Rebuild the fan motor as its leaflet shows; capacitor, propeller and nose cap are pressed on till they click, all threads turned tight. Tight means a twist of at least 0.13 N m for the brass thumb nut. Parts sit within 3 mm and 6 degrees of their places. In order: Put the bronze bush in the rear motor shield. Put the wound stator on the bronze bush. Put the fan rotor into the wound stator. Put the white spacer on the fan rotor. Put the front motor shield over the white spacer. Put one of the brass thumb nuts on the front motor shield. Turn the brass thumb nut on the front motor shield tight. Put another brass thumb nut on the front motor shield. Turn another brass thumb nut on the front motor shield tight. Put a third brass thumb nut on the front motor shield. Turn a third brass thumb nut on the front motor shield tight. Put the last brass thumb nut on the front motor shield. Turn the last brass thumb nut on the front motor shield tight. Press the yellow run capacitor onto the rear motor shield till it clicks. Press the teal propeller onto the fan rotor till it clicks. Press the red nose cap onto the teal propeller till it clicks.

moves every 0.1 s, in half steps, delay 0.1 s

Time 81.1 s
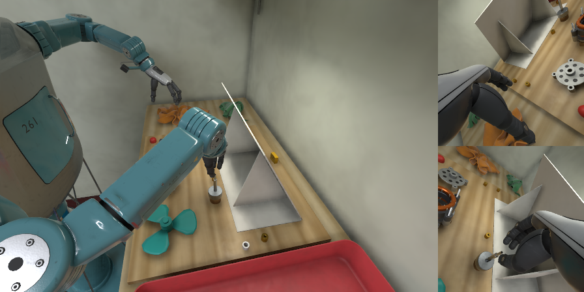C537 R498600357500600502531498595020t515530624i524564625m507565625e448565279 L445594456500600500402500519094t515508624i524399625m506399625e358533496

R498542501
R498540501
R500536500
R500532500
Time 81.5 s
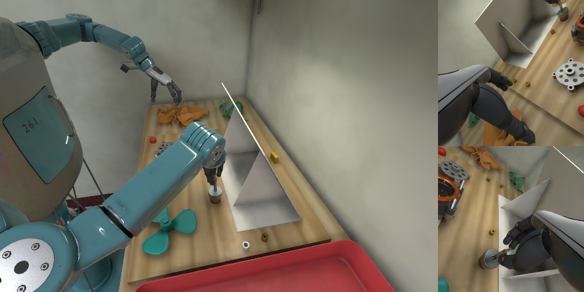C537 R498608357500600502531498595020t515530624i524564625m507565625e446568280 L445594456500600500402500520094t515508624i524399625m506399625e358533496

R500520500
hold
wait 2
Rt500505500i500496500m499496500
hold
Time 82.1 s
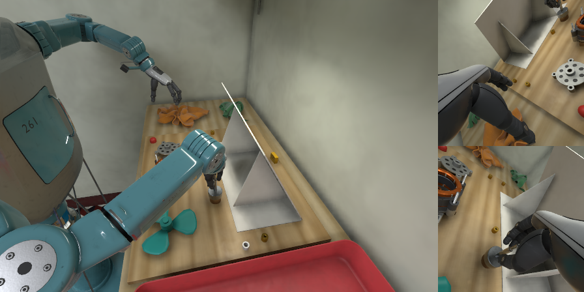C537 R498612358500600502531498595020t515530624i524564625m507565625e445570280 L445594456500600500402500520094t515508624i524399625m506399625e358533496

Ri500496500m500496500
Rt500504500i500496500m500496500
Rt500504500i500496500m500496500
Ri500496500m500496500
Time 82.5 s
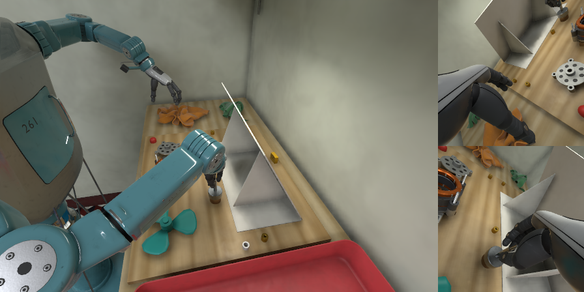C537 R498612357500600502531498595011t515535624i524560625m506560625e445570280 L445594456500600500402500520094t515508624i524399625m506399625e358533496

Rt500504500i500495500m500496500
Rt500504500i500495500m500501500
Rt500499500i500495500m500501500
Rt500502499i500500499m500498499
